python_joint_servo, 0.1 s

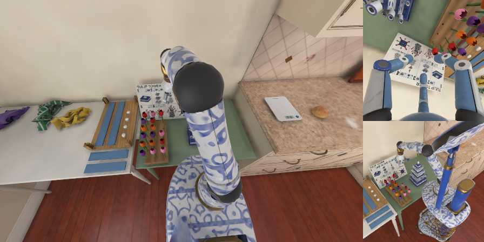R joints -44 24 -32 94 15 57 -79, 530 172 358, 14 5 -99, 4 100 6, 51, tips 0 -33 146, 29 17 147, -29 17 147. Torso joints 593. Base. Camera 11 146 866, 57 -4 -82, -7 -100 0
arm.servo_j([-0.774, 0.419, -0.554, 1.645, 0.270, 1.001, -1.382])
arm.gripper.move(0.051)
arm.move_thumb(0.000, -0.033, 0.146)
arm.move_index(0.029, 0.017, 0.147)
arm.move_middle(-0.029, 0.017, 0.147)
torso.move(0.593)
base.move(0.000, 0.000, 0.000)

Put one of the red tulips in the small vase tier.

arm.servo_j([-0.775, 0.519, -0.522, 1.635, 0.342, 0.909, -1.412])
